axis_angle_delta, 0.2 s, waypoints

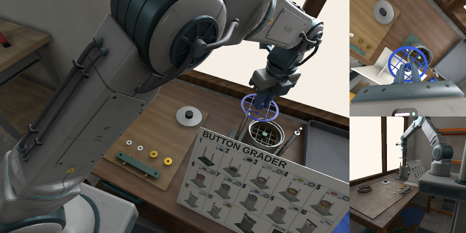R 537 -368 303, 0 1 -100, 61 -80 0, 17. Base. Camera 59 -264 753, 59 21 -78, 35 -94 2

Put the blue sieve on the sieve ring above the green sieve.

position: 1.2 -5.0 -0.2; rotation: -0.83 -0.55 -0.14 0.3; gripper: 0.0
base: 0.0 0.0 0.0
